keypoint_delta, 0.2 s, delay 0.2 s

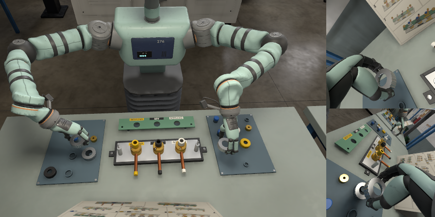R -280 663 428, 0 100 0, 98 0 -18, 46, tips 13 9 105, 20 67 106, 5 67 105. L 232 664 419, 0 100 0, -28 0 96, 45, tips 13 -11 104, 20 -69 105, 6 -69 106. Base. Camera 771, 2 75 66, 100 -2 0

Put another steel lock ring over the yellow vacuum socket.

R560500504515500481486499516t501518498i499491499m500491498 L454499510491501479510501521t501480496i499509499m500509499 B500500500
